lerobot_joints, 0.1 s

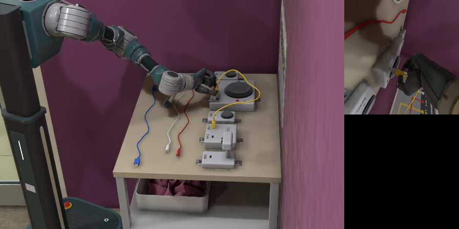R joints 56 -5 113 113 23 -89 -172, 368 -559 878, 37 -84 -40, 92 40 0, 5, tips 18 33 107, 18 59 108, 6 46 63, -10 43 56, -22 42 50. Torso joints 720. Base. Camera -1329 -1370 1981, 72 44 -54, 48 -87 -6
{"j1.pos": 56.2, "j2.pos": -4.8, "j3.pos": 113.3, "j4.pos": 113.2, "j5.pos": 23.0, "j6.pos": -89.1, "j7.pos": -172.3, "grip.pos": 5, "thumb_x.pos": 18.2, "thumb_y.pos": 32.6, "thumb_z.pos": 106.9, "index_x.pos": 18.1, "index_y.pos": 58.7, "index_z.pos": 108.4, "middle_x.pos": 6.4, "middle_y.pos": 45.7, "middle_z.pos": 62.6, "ring_x.pos": -10.4, "ring_y.pos": 43.5, "ring_z.pos": 55.9, "little_x.pos": -21.8, "little_y.pos": 41.7, "little_z.pos": 50.4, "t1.pos": 719.8, "forward.pos": 0.0, "left.pos": 0.0, "turn_left.pos": 0.0}

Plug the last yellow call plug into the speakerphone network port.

{"j1.pos": 55.3, "j2.pos": -5.0, "j3.pos": 113.5, "j4.pos": 112.4, "j5.pos": 23.9, "j6.pos": -88.4, "j7.pos": -172.5, "grip.pos": 0, "thumb_x.pos": 18.4, "thumb_y.pos": 42.6, "thumb_z.pos": 101.1, "index_x.pos": 20.1, "index_y.pos": 47.4, "index_z.pos": 101.5, "middle_x.pos": 6.4, "middle_y.pos": 45.7, "middle_z.pos": 62.7, "ring_x.pos": -10.6, "ring_y.pos": 43.6, "ring_z.pos": 55.9, "little_x.pos": -21.3, "little_y.pos": 41.7, "little_z.pos": 50.3, "t1.pos": 720.4, "forward.pos": 0.0, "left.pos": 0.1, "turn_left.pos": 0.0}
